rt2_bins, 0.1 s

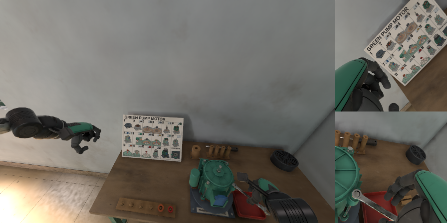R 339 -286 224, 11 10 -99, 79 -61 3, 29, tips 15 25 124, 24 69 125, 6 68 125, -10 40 66, -21 39 60. L 388 350 371, 0 0 -100, -98 21 0, 15, tips 17 -26 106, 18 -68 108, 6 -44 74, -10 -40 66, -21 -39 59. Base. Camera 89 10 755, 83 9 -55, 11 -99 0

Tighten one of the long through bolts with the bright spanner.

0 128 128 128 128 128 128 131 128 118 128 127 138 128 128 120 116 128 128 128 128 128 128 128 128 128 128 128 128 216 128 128 128 128 128 128 128 128 128 128 128 128 128 128 128 128 128 128
